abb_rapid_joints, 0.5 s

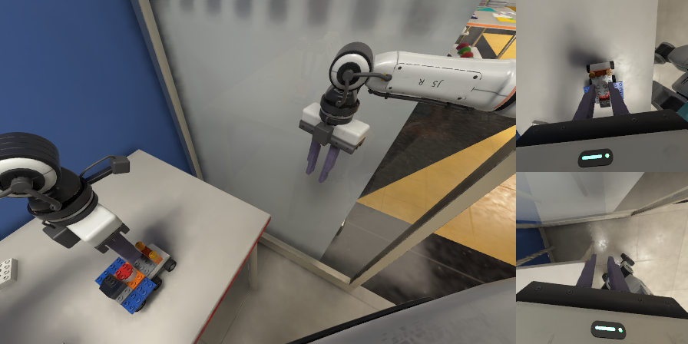R joints 97 54 -96 106 -86 89 -69, 449 -260 178, 0 1 -100, -87 -50 0, 28. L joints 88 53 -93 121 -93 87 -156, 381 205 134, 0 0 -100, -70 -71 0, 31. Torso joints 393. Base. Head -15 47. Camera 147 -20 561, 66 -18 -73, -26 -97 0
T_ROB_R: MoveAbsJ [97.4,54.5,-95.8,105.7,-85.6,88.8,-68.8], vmax, fine, tool0;
T_ROB_R: g_MoveTo 27.6;
T_ROB_L: MoveAbsJ [88.2,52.8,-92.8,121.1,-92.9,87.0,-156.4], vmax, fine, tool0;
T_ROB_L: g_MoveTo 30.5;
Set_torso [392.7];
Set_base [0.0,0.0,0.0];
Set_head [-15.0,47.0];

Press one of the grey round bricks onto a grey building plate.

T_ROB_L: MoveAbsJ [86.2,52.7,-93.8,121.0,-95.7,85.0,-155.2], vmax, fine, tool0;
T_ROB_L: g_MoveTo 20.8;
Set_head [-14.9,47.0];
